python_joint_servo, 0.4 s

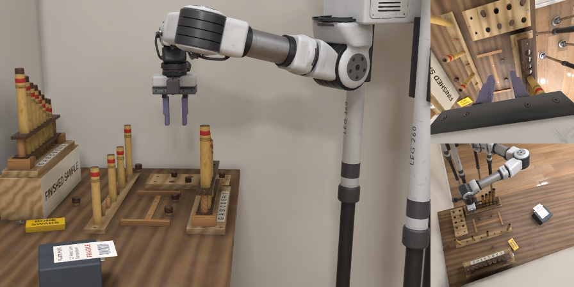R joints -17 104 90 117 77 83 10, 560 -290 968, -1 0 -100, -94 33 1, 34. Torso joints 655. Base. Camera 898 1299 1308, -26 -93 -24, -96 27 -1
arm.servo_j([-0.301, 1.821, 1.571, 2.043, 1.341, 1.454, 0.182])
arm.gripper.move(0.034)
torso.move(0.655)
base.move(0.000, 0.000, 0.000)

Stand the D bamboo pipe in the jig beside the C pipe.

arm.servo_j([-0.036, 1.790, 1.633, 1.688, 1.358, 1.477, 0.276])
